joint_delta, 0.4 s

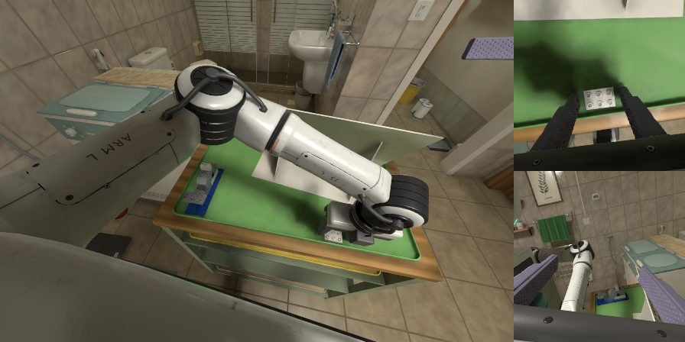R joints 55 51 -11 88 -40 88 -25, 436 -207 448, -3 100 -7, 94 1 -34, 128. L joints 94 -16 -108 84 -94 74 104, 366 -144 25, 17 1 -98, 5 -100 0, 64. Torso joints 394. Base. Head 15 50. Camera 144 20 498, 62 17 -77, 26 -97 0

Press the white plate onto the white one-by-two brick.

L494498494498494495502460 B500500500
